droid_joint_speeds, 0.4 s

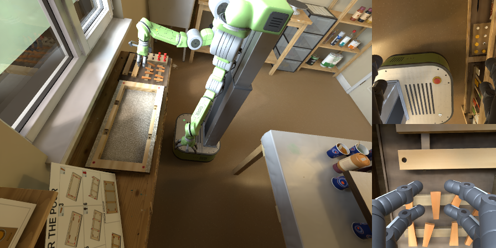R joints -12 -19 82 44 135 124 -122, 521 -111 878, 14 0 -99, 1 -100 0, 26, tips 18 -21 146, 18 21 146, -18 21 146, -18 -21 146. L joints 66 -41 31 77 157 80 -95, 148 349 572, 0 0 -100, 99 -11 0, 126, tips 18 74 147, 18 -74 147, -18 -74 147, -18 74 147. Torso joints 687. Base. Camera 275 879 1636, -9 -57 -82, -99 -5 14

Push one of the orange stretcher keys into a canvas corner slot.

[0.03, 0.01, -0.22, 0.06, 0.16, -0.23, 0.11, 0.79, 0.000, 0.000, 0.000, 0.000, 0.000, 0.000, 0.000, 0.000, 0.000, 0.000, 0.000, 0.000, 0.00, 0.00, 0.00, 0.00, 0.00, 0.00, 0.00, 0.00, 0.000, 0.000, 0.000, 0.000, 0.000, 0.000, 0.000, 0.000, 0.000, 0.000, 0.000, 0.000, 0.000, 0.000, 0.000, 0.000]
